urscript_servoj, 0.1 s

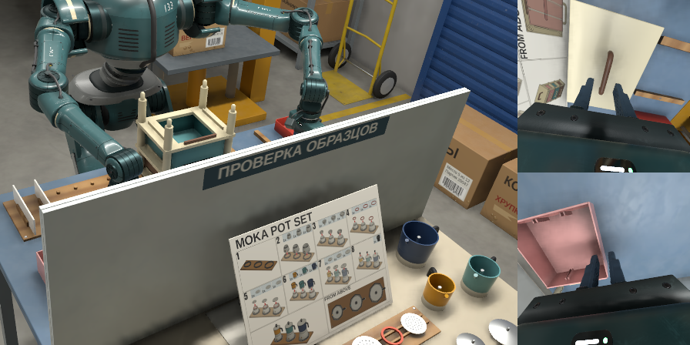R joints 83 29 -89 42 -92 84 12, 624 -311 93, 0 0 -100, -2 100 0, 18. L joints 93 50 -106 85 93 -76 -55, 517 302 94, 1 0 -100, -100 -1 -1, 36. Torso joints 358. Base. Camera 1571 -776 1067, -61 54 -58, 58 80 14
servoj([1.4557, 0.5038, -1.5566, 0.7361, -1.6069, 1.4705, 0.2165]) # right
rq_move(214) # right
servoj([1.6222, 0.8701, -1.8493, 1.4886, 1.6238, -1.3265, -0.9565]) # left
rq_move(171) # left
set_torso([0.358])
set_base([0.000, 0.000, 0.0000])

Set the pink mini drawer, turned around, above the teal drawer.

servoj([1.4413, 0.5162, -1.5573, 0.7527, -1.6119, 1.4479, 0.2300]) # right
